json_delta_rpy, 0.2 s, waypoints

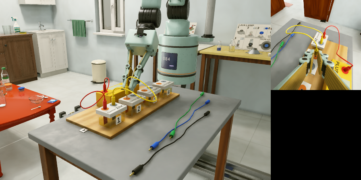R 910 238 125, 69 18 -71, 25 -97 0, 11. Camera 1572 746 388, -77 -55 -32, -59 81 0

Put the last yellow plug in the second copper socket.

{"arm": {"position": {"x": -0.8, "y": -0.6, "z": -10.0}, "rotation": {"roll": -0.1, "pitch": -0.5, "yaw": 0.0}, "grip": 0.00}}
